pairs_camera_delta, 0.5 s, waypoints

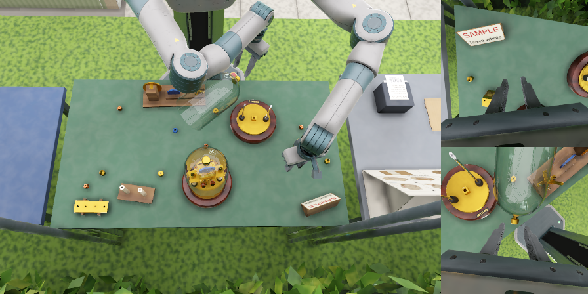R 85 -312 1261, -18 47 86, -71 -67 22, 50. L 257 67 1112, -3 34 94, -95 27 -13, 33. Base. Camera 1189, 3 -34 -94

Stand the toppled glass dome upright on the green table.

R: position x=-17 y=+31 z=+45 rotation rx=+0.3 ry=+0.7 rz=+0.2 | L: position x=+0 y=+0 z=+0 | base forward=+0 left=+0 turn_left=+0.0
